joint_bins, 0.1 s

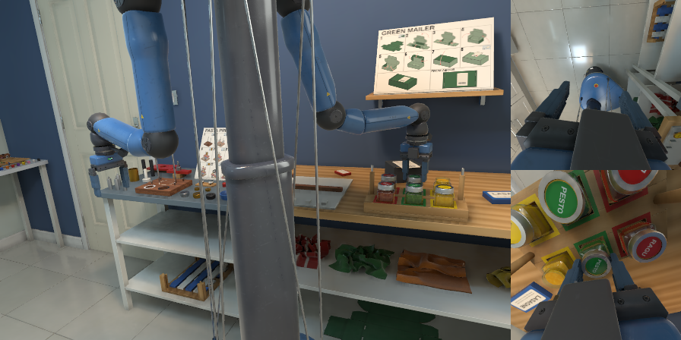R joints 98 11 80 0 -92 139, 21 -639 895, 0 0 -100, 84 54 0, 52. L joints 31 -7 111 0 -104 0, 345 375 946, 0 0 -100, 52 -86 0, 94. Torso joints 830. Base. Camera -925 283 1284, 91 -31 -26, -34 -94 -7

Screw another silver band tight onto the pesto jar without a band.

128 129 127 128 128 128 181 128 128 128 128 128 128 255 128 128 128 128
